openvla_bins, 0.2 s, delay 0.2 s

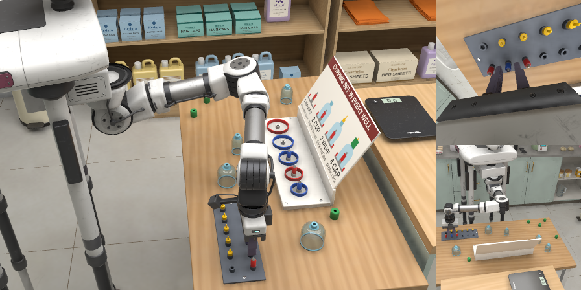R 79 239 1239, 2 79 61, -9 -61 79, 26. Base. Camera 991, -2 -79 -61

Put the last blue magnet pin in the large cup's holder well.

128 129 128 128 128 128 60 128 128 128
